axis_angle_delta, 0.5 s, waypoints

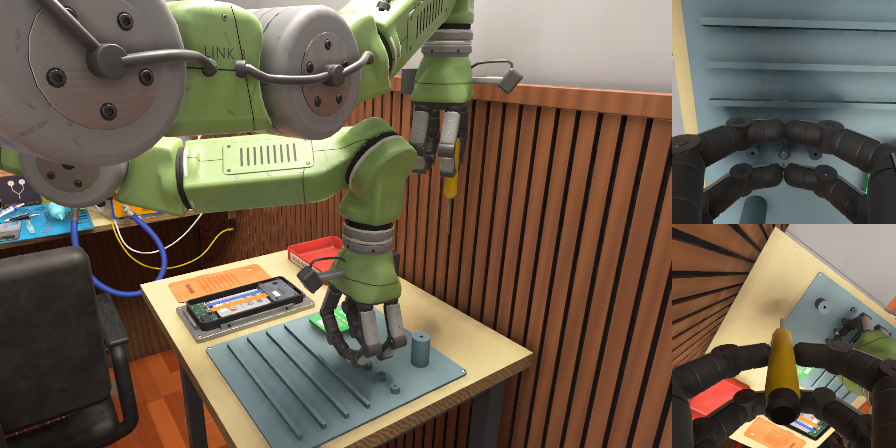R 624 -87 1061, 0 0 -100, -89 -46 0, 11, tips 18 -14 130, 18 13 130, -18 6 129, -18 -6 129. L 482 -90 850, -7 2 -100, 14 99 1, 0, tips 18 7 130, 18 -7 130, -18 -8 130, -18 8 131. Base. Camera 116 -478 1218, 61 72 -34, 76 -65 0

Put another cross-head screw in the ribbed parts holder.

right position: 0.0 0.0 0.0; gripper: 0.0; thumb: 0.0 0.8 -0.4; index: 0.0 -1.4 -0.8; middle: 0.0 -1.1 -0.7; ring: 0.0 1.1 -0.7
left position: -0.4 -2.7 -1.1; rotation: -0.97 -0.22 0.04 0.4; thumb: 0.0 -0.1 -0.1; index: 0.0 0.2 -0.1; middle: 0.0 0.2 -0.2; ring: 0.0 -0.3 -0.2
base: 0.0 0.0 0.0
